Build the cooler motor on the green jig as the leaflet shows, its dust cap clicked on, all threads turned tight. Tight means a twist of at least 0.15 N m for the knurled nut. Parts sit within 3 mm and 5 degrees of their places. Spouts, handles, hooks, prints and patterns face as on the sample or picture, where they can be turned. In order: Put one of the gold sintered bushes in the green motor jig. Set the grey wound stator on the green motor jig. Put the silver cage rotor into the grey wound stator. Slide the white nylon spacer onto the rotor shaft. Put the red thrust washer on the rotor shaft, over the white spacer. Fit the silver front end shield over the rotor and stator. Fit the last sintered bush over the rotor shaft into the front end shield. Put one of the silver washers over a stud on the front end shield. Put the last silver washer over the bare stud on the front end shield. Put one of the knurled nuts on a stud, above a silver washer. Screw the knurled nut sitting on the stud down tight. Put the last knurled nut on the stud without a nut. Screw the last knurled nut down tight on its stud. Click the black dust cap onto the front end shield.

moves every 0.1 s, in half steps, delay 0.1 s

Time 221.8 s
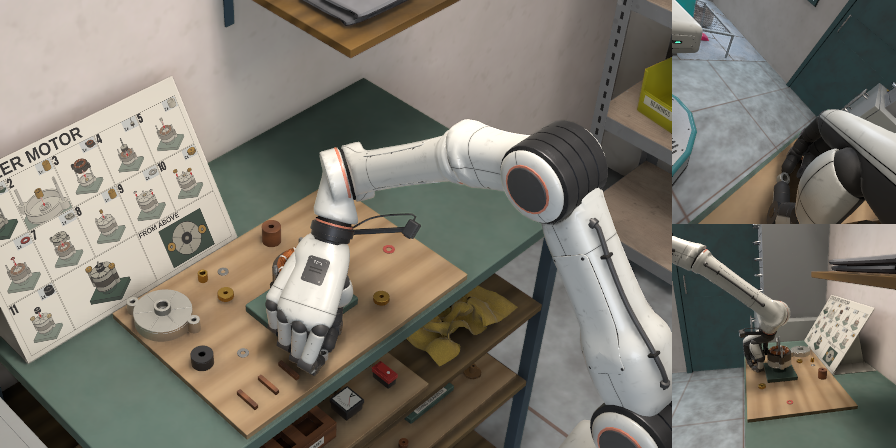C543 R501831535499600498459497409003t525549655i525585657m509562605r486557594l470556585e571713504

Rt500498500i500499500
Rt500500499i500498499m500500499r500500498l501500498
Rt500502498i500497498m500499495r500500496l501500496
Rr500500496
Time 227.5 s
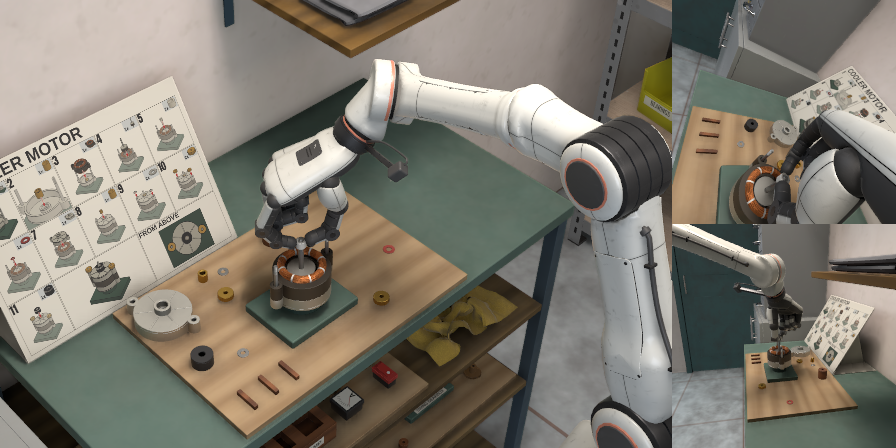C543 R493798562498600499402497481001t524550654i526582657m509563592r486560582l469559574e585704494

R501530498
R501522498
R501514498t501503499i501496497
hold
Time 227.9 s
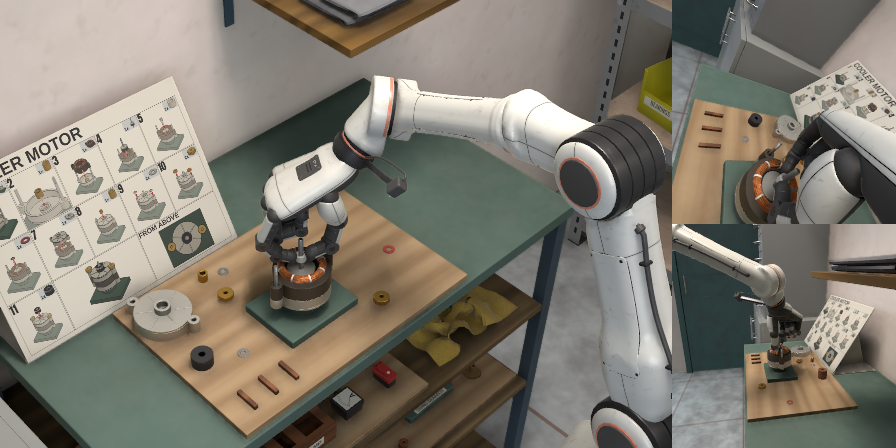C543 R493804562498600499402497481001t524550654i526582657m509563592r486560582l469559574e584705496

hold
hold
Rt500502500i500498500
Rt499500500i500500501
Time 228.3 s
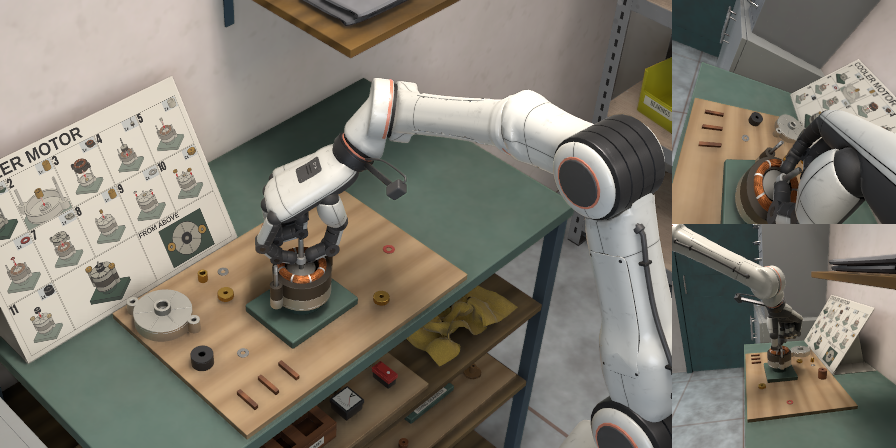C543 R493805562498600499402497481002t525549655i526582656m509563592r486560582l469559574e584705496

Rt500499500i500501500
Rt500498499i500502499
Rt501498499i500502499
Rt500497500i499503500
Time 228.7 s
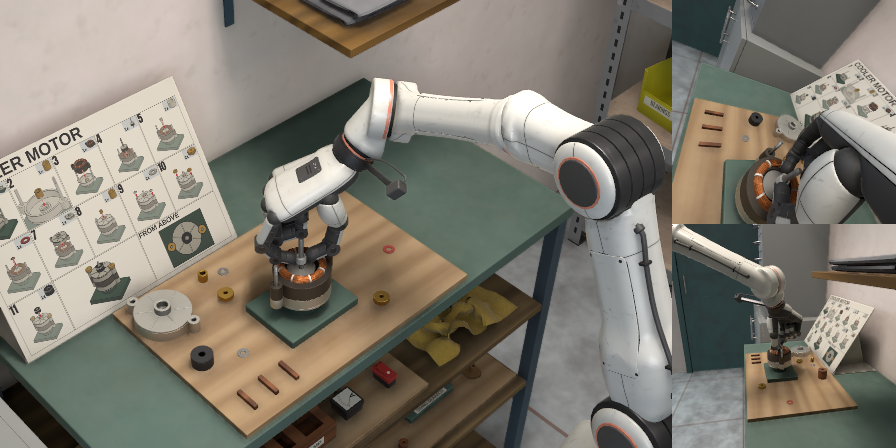C543 R493805562497600499402497481004t524547654i526583656m509563592r486560582l469559574e584705496

Ri500502500
Rt500499500i500502500m500499506r500499503l500499502
Ri500502500m500500509l499500504
Rt500501500m500499510r500498508l501498507
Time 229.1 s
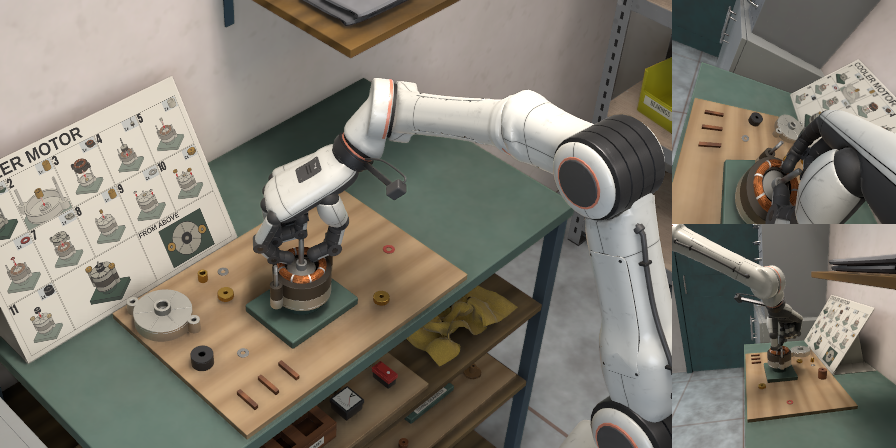C543 R493805562498600499402497481008t525545654i525586656m509562595r486559583l469558576e584705496

Rm500500503l501499504
Rm500500503r500499506l501499503
Rm500500503l500500502
R503494500t500499500i500501500r500500503l500500502
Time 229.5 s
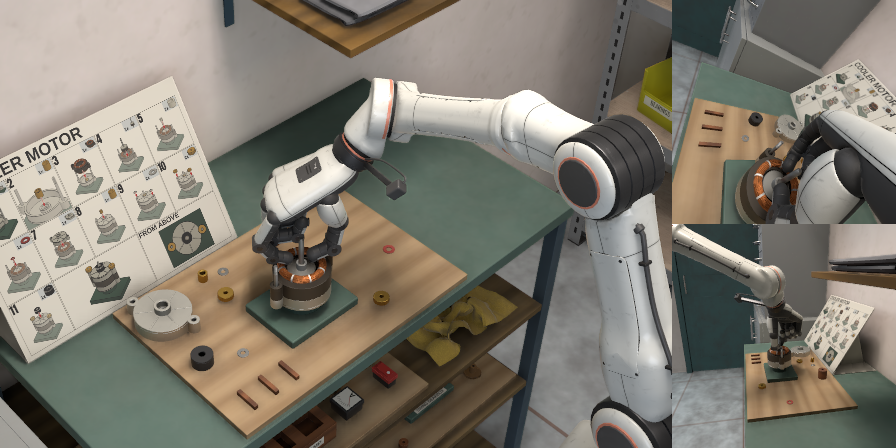C543 R493805562498600499402497481007t525546655i525588656m509562602r486557591l469557581e584705496

R503484500m500500503l500500502
R503470500r500500502l501499502
R501454498
R503442500
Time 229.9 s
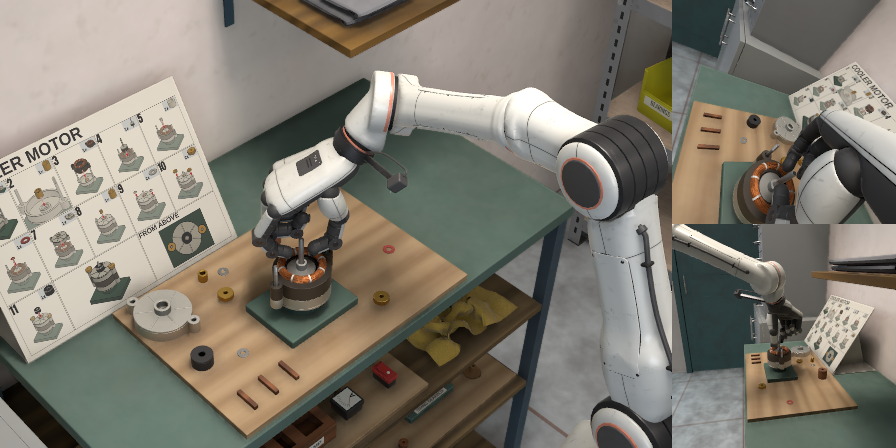C543 R493801562497600499402497481009t525545655i525589656m509561606r486557594l470556584e584704495

R505434504500502500500
R519448518500506500500
R544478538500514500500
R560512553498520499500
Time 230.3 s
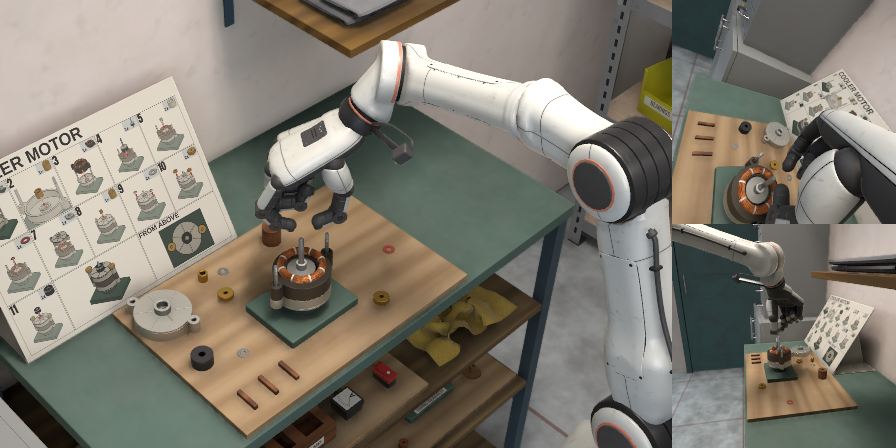C543 R496789564497600500401497485009t525545655i525589656m509561606r486557594l470556584e587703492

R564532558500520500500
R557540553501518498500
R554542548501518498500
R554546548501518498500
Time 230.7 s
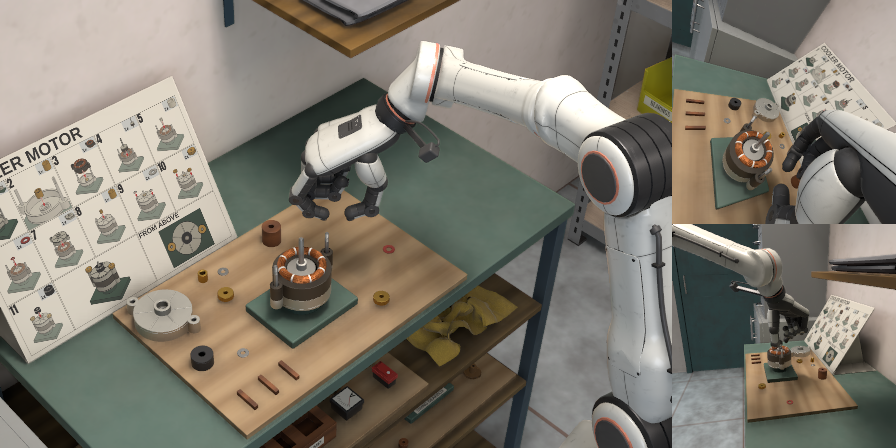C543 R509796577498600499400498499009t525545655i525589656m509561606r486557594l470556584e590703495

R559554552501518498500
R559562552501518498500
R560570553503520500500
R552568547503518500500
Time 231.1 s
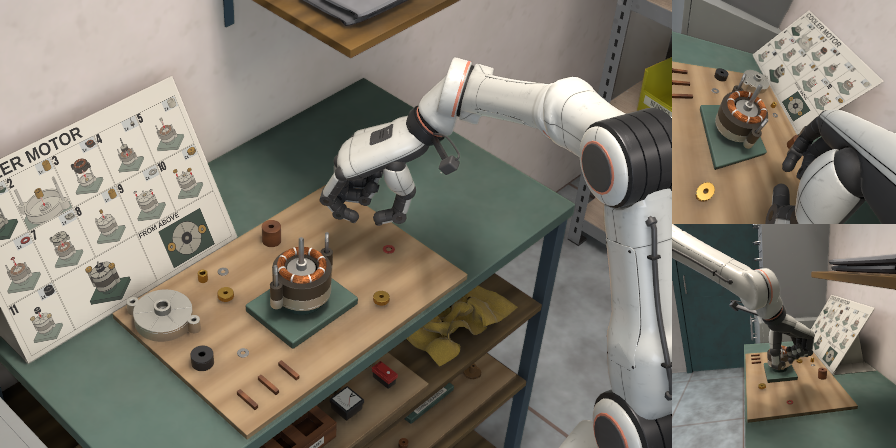C543 R521809588498600499401498514009t525545655i525589656m509561606r486557594l470556584e592705500

R544564538501514498500
R530554526501510498500
R519544515503506500500
R511532506503504500500
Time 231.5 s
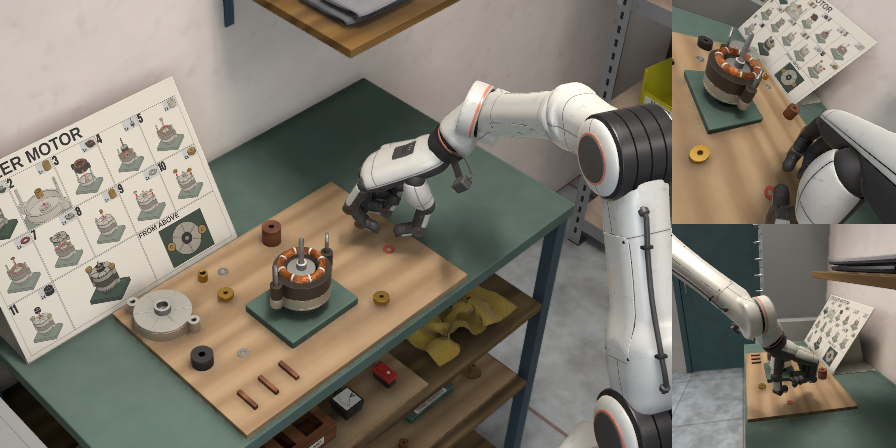C543 R529822596498600499403498523009t525545655i525589656m509561606r486557594l470556584e592708508

R504518501
R500506500
R501502498
hold
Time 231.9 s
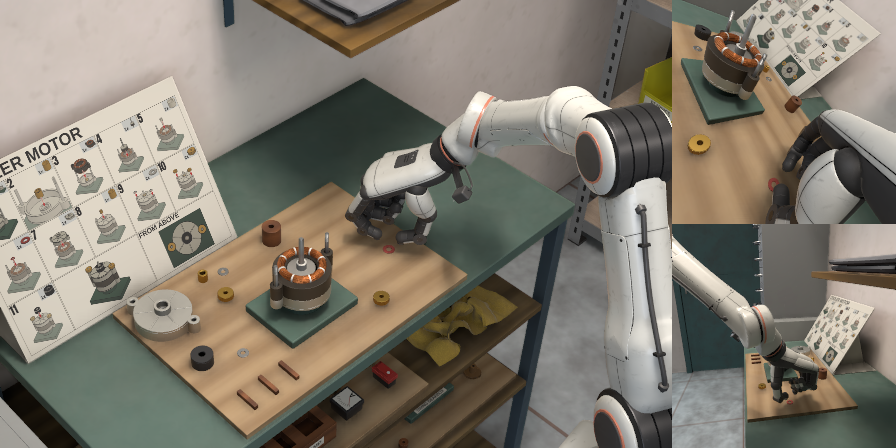C543 R530826597498600500403498525009t525545655i525589656m509561606r486557594l470556584e592709510

R501498498
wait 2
R500506497
R500514497
R501520498
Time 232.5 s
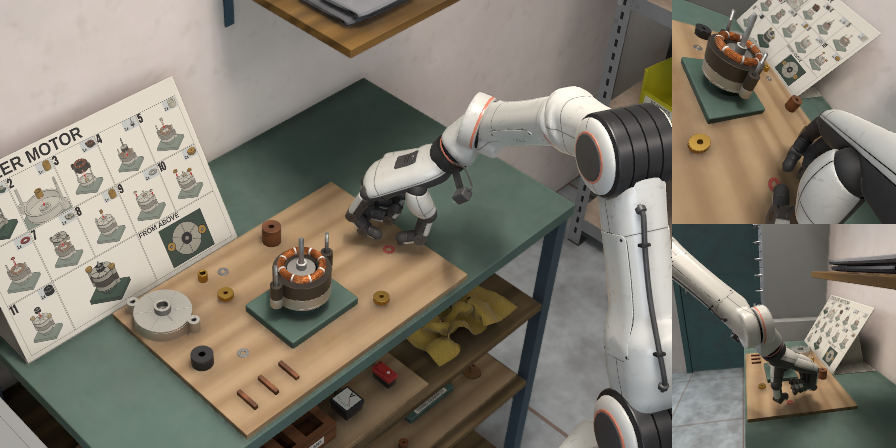C543 R530827597498600500403498525009t525545655i525589656m509561606r486557594l470556584e592709510

R501518498
R501514498
R501508498
R501504498
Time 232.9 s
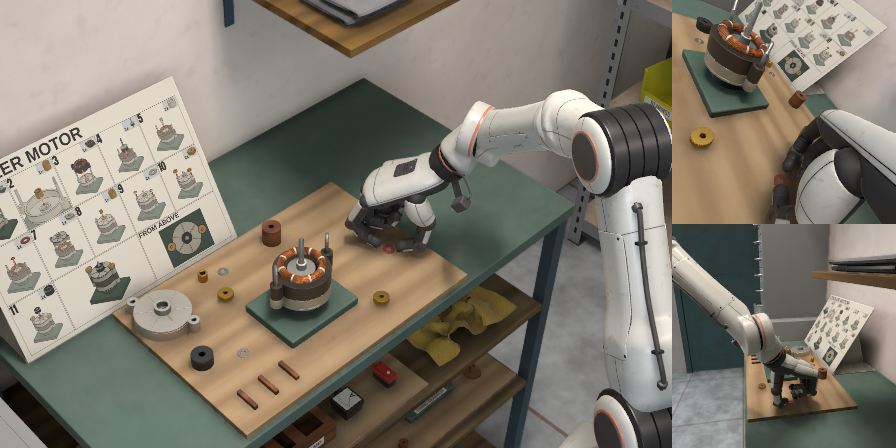C543 R530831597498600500403498525009t525545655i525589656m509561606r486557594l470556584e591710512

hold
hold
R500500497t500503500i500498501
Rt500505500i500496501
Ri500496500
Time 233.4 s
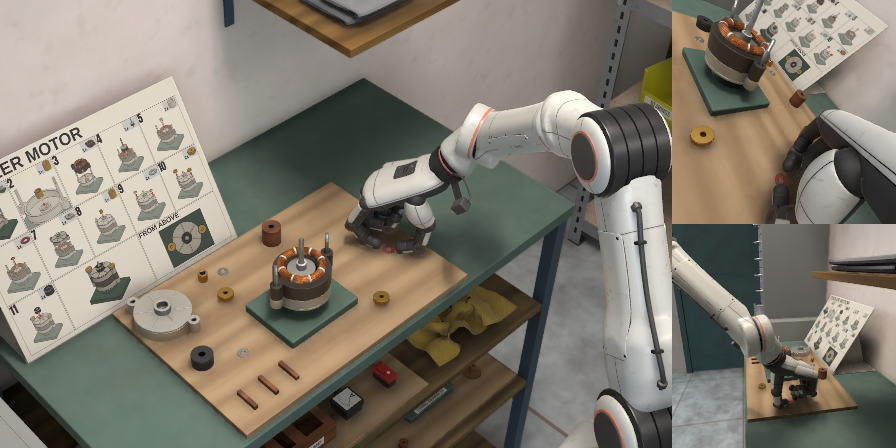C543 R530832597498600500403498525008t525546655i525588656m509561606r486557594l470556584e591711512

Rt500503500i501495500
Rt500502500i501495500
Rt499502500i500495500
Rt500499500i499500500
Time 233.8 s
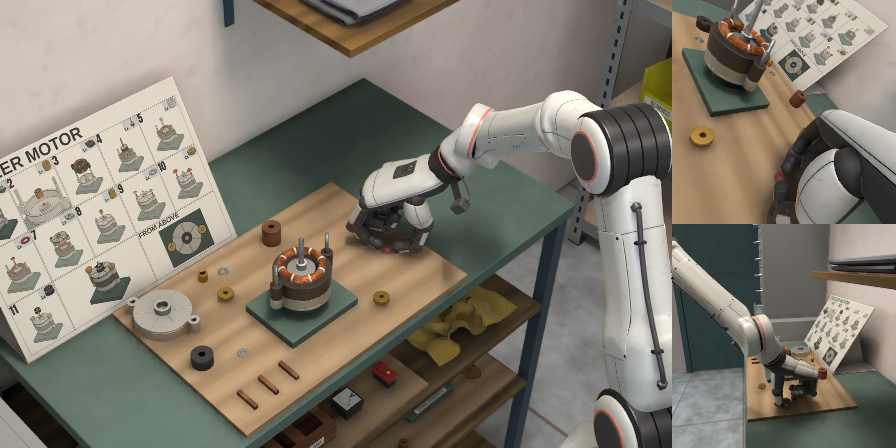C543 R530832597498600500403498525001t525550655i526584656m509561606r486557594l470556584e591711512

Rt500501498i500498498m500500498r500500498l500500499
R503502500t501502498i501497498m500499495r500500496l501500496
Rt501504499i501496499r500500496
Rm500500495r500500496l501501496
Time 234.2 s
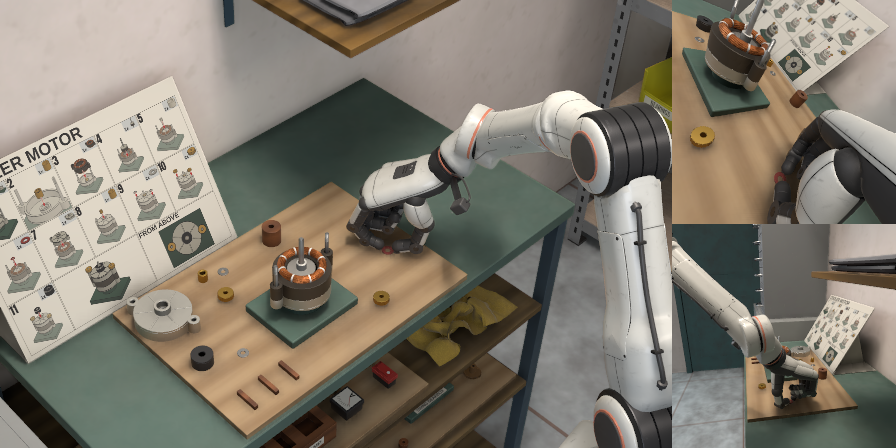C543 R530832597498600500403498525002t524549654i526583656m509561603r486557592l470556583e591711512

Rt500504499m500500495r500500496l501501496
Rr500500496
R501500498m500500496r500501496l500501497
R501496498m500500496r499501496l500501497
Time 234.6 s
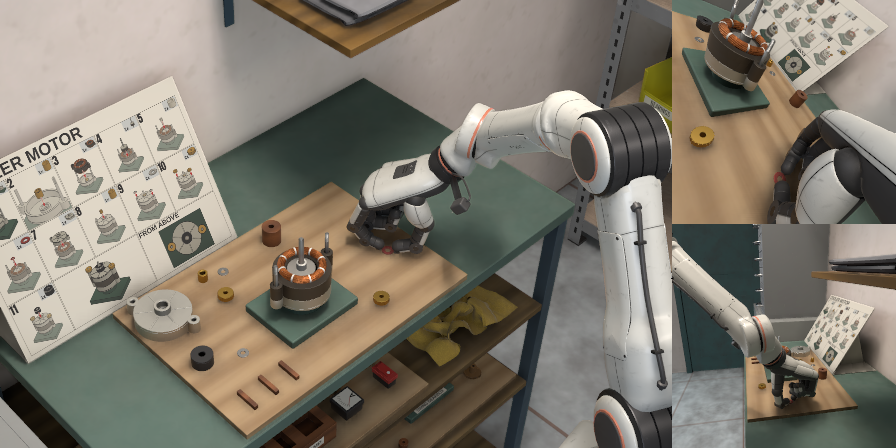C543 R530832597498600500403498525001t525550655i526583656m509561597r486557587l470557578e591711512

R501490498
R501480498m500501497r499501498l500501498
R500472497t500502499i500497499m500502499r500502499
R497462495m500501501r500502501l500500501
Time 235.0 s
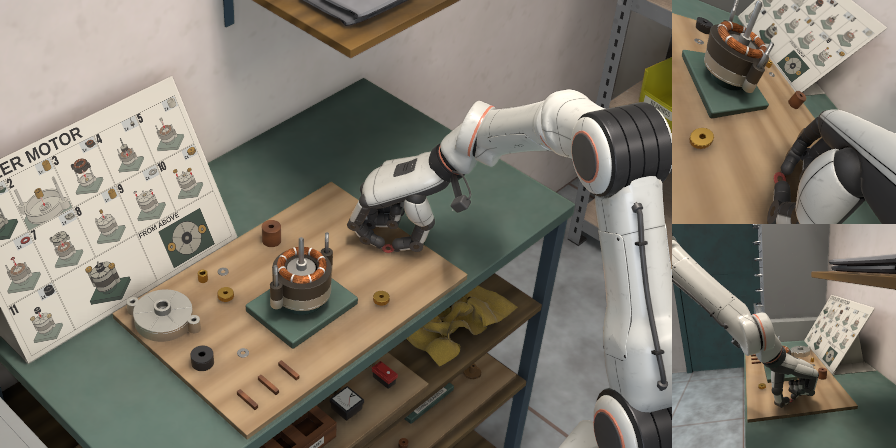C543 R530830597498600500403498525001t524550655i526583657m509561593r486558583l470558575e592710511

R492450491m500500503r500501502l501499502
R484438482500502500500i500498499m500500503l501499503
R473430473500504500500r500499502
R465428464500506500500
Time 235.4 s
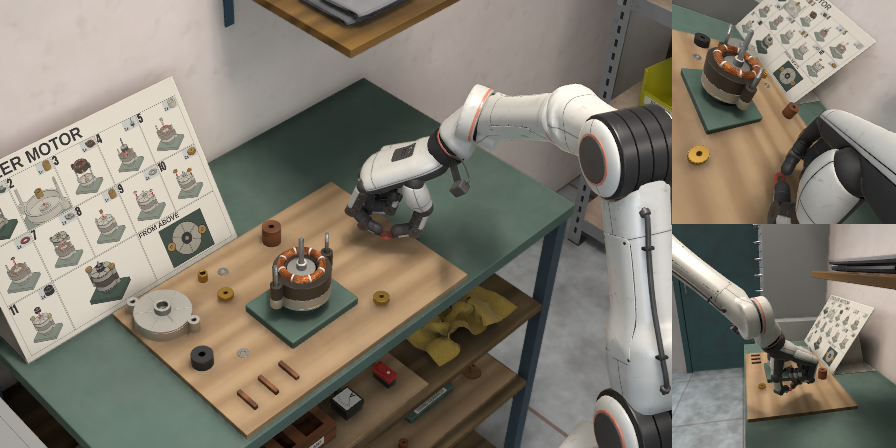C543 R528820595498600500403498525002t524549655i525583657m509562595r486559584l470558576e593707505

R457430458500506500500
R450432453500506500500t501503499i501497499r500500499
R450436450500506500500t501504498i501496498l500500499
R449440449500508500500m500500499r499501498
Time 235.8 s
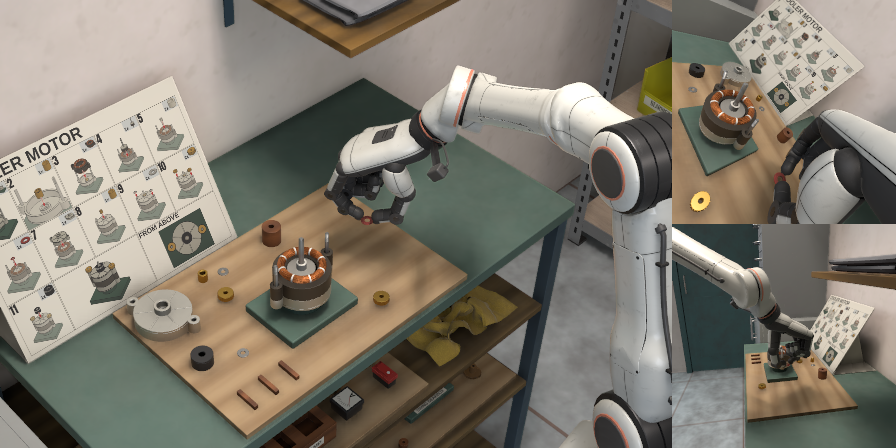C543 R519805586498600501405498530002t524549655i525583657m509562595r486558586l470557577e593702494

R447446448500508500500m500500498r499501497l500501498
R445450447499506502500m500501497
R447454448499506502500r500501498l501501498
R450462453500508500500
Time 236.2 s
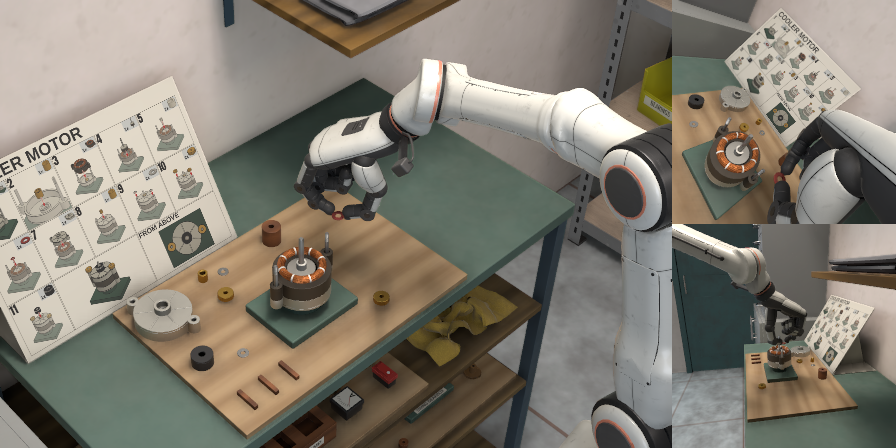C543 R506792575498600501406498535002t525550655i526583657m509563593r485559583l469558575e594699484

R455472457500506500500
R463484463499504502500
R474492475499504502500
R484500485
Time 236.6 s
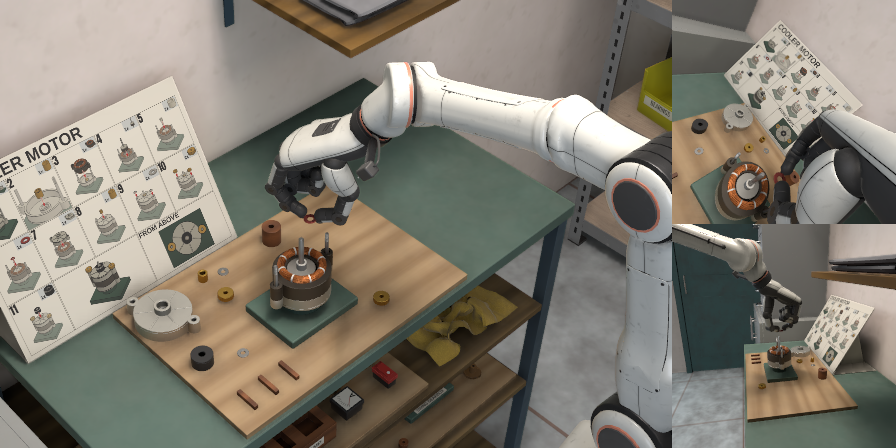C543 R496787566499600501408498540002t525550655i526583657m509563592r486560582l470559574e595698480

R495506493m500500499
Rt500503499m500499500
Ri500497498m500499502r500500501l500499502
Rm500499503r500499502
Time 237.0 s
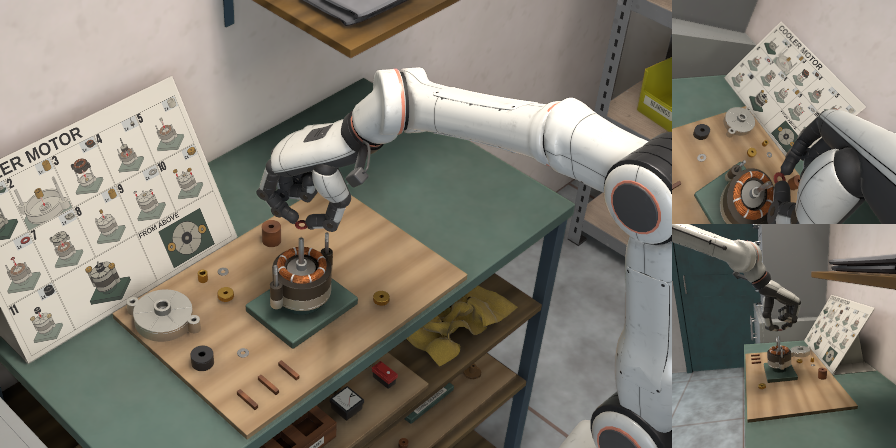C543 R494787564498600500409498541002t525549655i526583657m509563592r486560582l470559574e594698479

Ri500497499m500500503r500499503l501499503
R501500498
R500512497
R498524493
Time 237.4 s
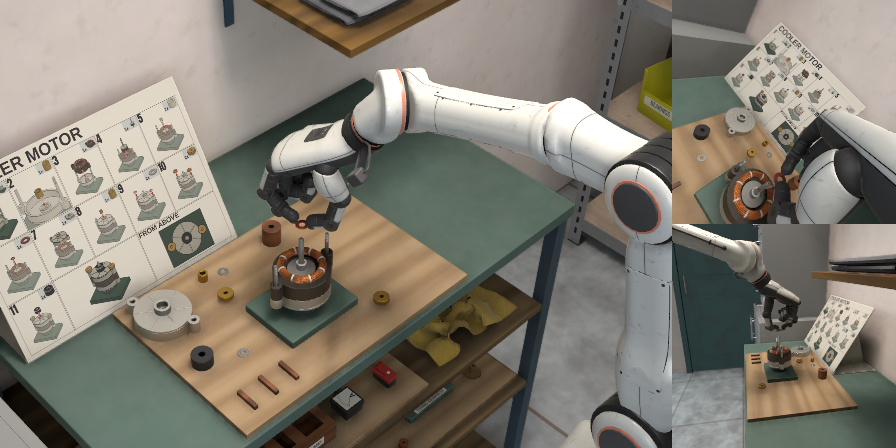C543 R494787564498600500409498541002t524549655i525583657m510562595r486559585l470557577e594698479

R499528494
R500520497
R501512498
R500506500
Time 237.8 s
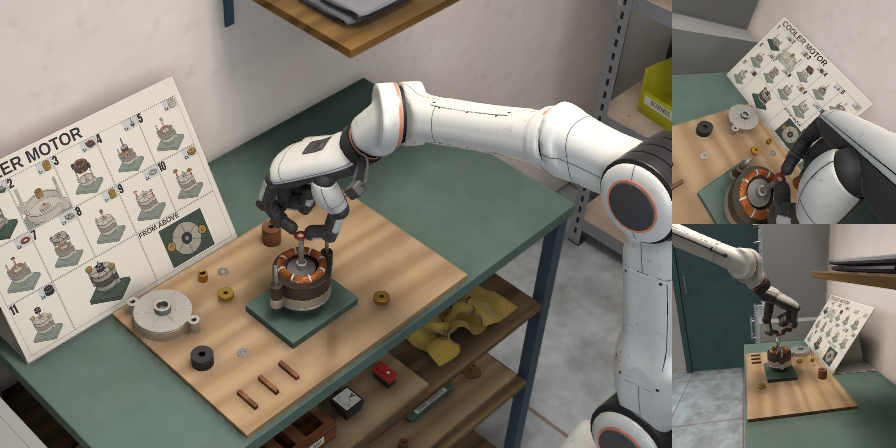C543 R494793563498600500409498541002t524549655i525583657m510563595r486559585l470557577e593698480

R502502501
R504500501
R504498498
R502498497
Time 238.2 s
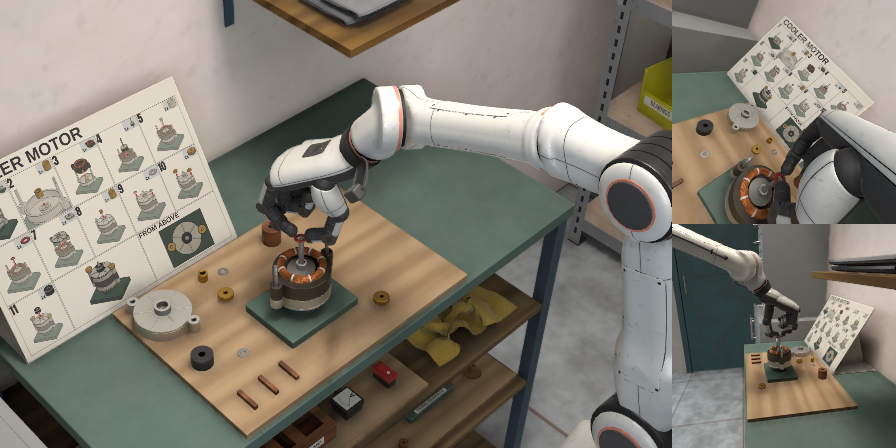C543 R494794563498600500409498541002t524549655i525583657m510563595r486559585l470557577e593699480

R500500497
hold
R500500500
hold
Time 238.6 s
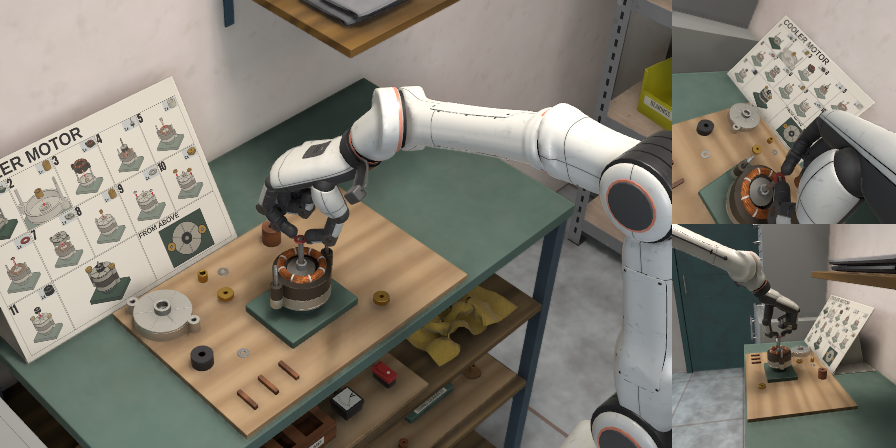C543 R494794563498600500409498541002t524549655i525583657m510563595r486559585l470557577e593699480

R502502501
R503502500
hold
hold
hold
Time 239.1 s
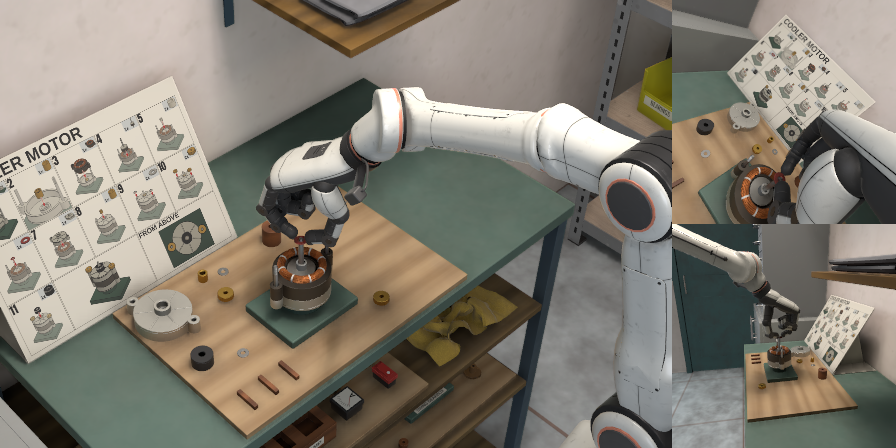C543 R494795563498600500409498541002t524549655i525582657m510563595r486559585l470557577e593699480

R501498498
hold
R501500498
R501502498
R501504498
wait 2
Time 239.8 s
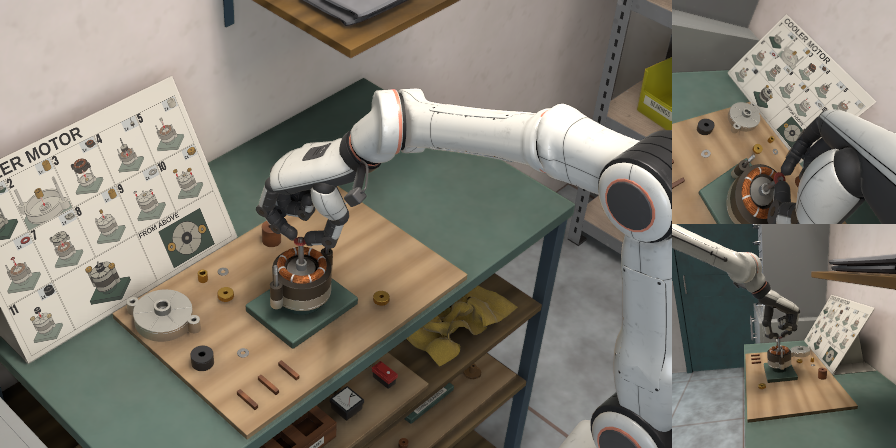C543 R494795563498600500409498541002t524549655i525582657m510563595r486559585l470557577e593699481

hold
R503506500
R503518500
R503530500
R501536498
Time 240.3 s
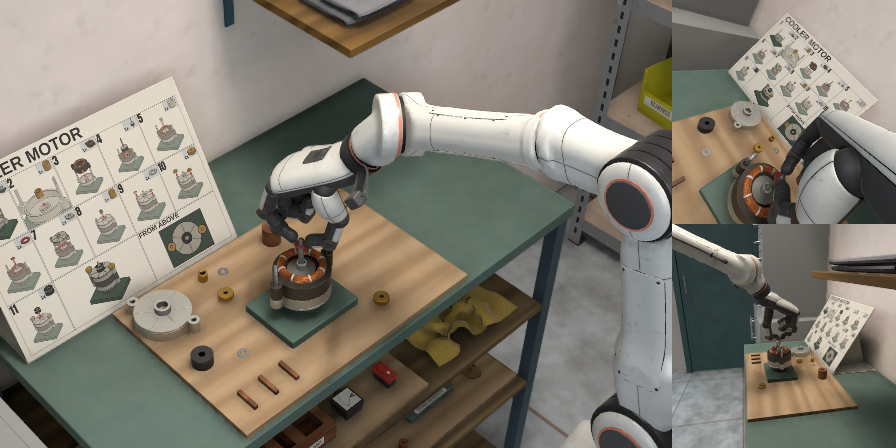C543 R494797563498600500409498541002t524549655i525582657m510563595r486559585l470557577e593699481

R500530500
R501522498
R503512500
R503506500
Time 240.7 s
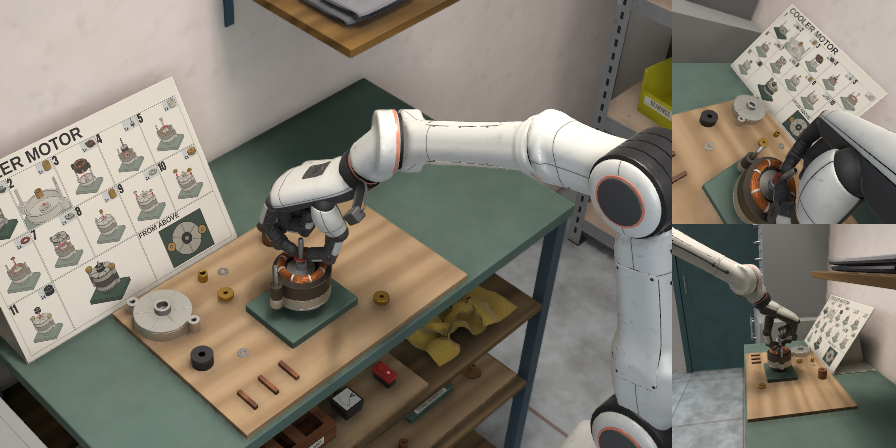C543 R494804563498600500409498541002t524549655i525582657m510563595r486559585l470557577e591699483

hold
hold
hold
Rt500501499i500498499
Rt500501500i500499500
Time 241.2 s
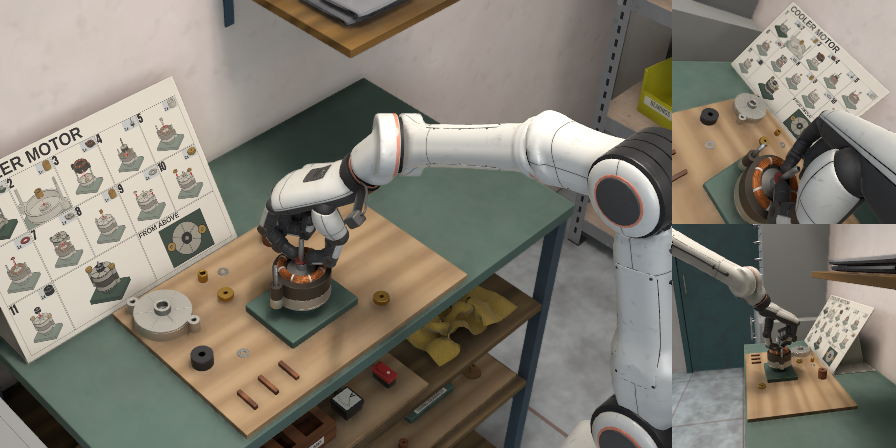C543 R494805563498600500409498541002t524549655i525582657m510563595r486559585l470557577e591699483

Rt500499500i500501500
Rt500498500i500502500
Rt500497500i500503500
Ri499504500m500500503r500500503l500499502
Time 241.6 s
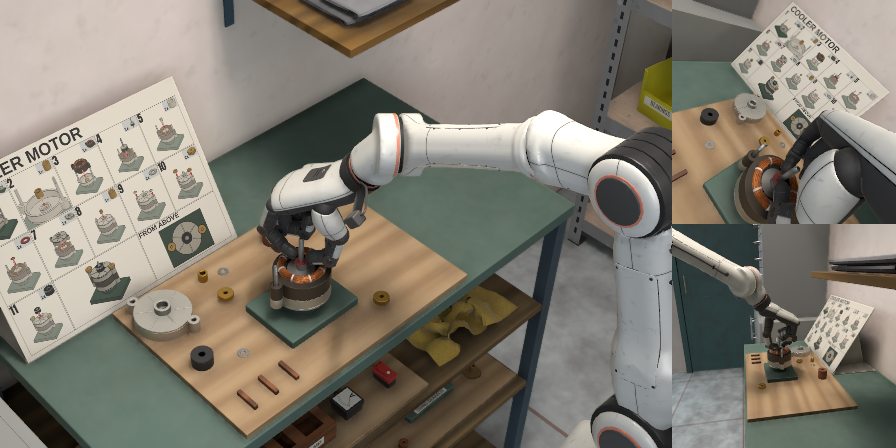C543 R494805563498600500409498541004t524548655i525584657m510563595r486559585l470557577e591699483

Rm499499507
Rm499500503l500500504
Rm500500503r500500503l500500502
Rm500500503l500500502
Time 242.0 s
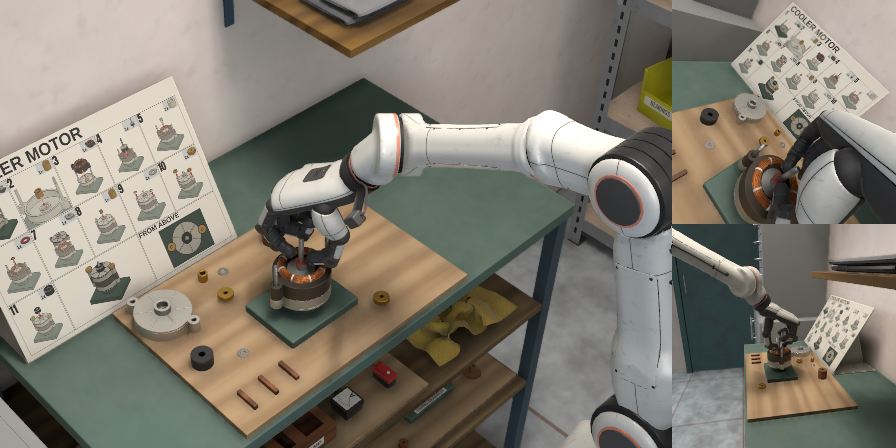C543 R494805563498600500409498541007t524546655i525588657m509562600r486559588l469557581e591699483

R501494498m500499505r500500503l500500502
R501482498m500500503
R501466498i500499499m500501502r500499502l501500502
R503450500l501499501
